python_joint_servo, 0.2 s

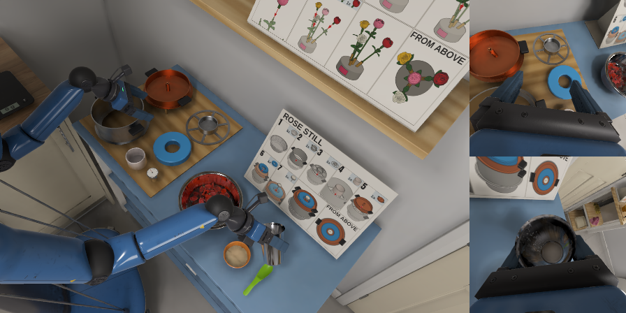R joints -1 19 77 -33 -57 167, 689 -305 117, 62 -45 -64, 14 -74 65, 73. L joints 16 -11 129 15 -76 160, 488 273 188, 69 -7 -72, -10 -100 0, 94. Torso joints 754. Base. Camera 389 -522 1050, 28 47 -83, 90 -42 6
right.servo_j([-0.023, 0.325, 1.345, -0.584, -0.996, 2.917])
right.gripper.move(0.073)
left.servo_j([0.280, -0.199, 2.248, 0.267, -1.327, 2.797])
left.gripper.move(0.094)
torso.move(0.754)
base.move(0.000, 0.000, 0.000)

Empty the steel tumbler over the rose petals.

right.servo_j([0.063, 0.344, 1.315, -0.432, -0.910, 2.912])
right.gripper.move(0.064)
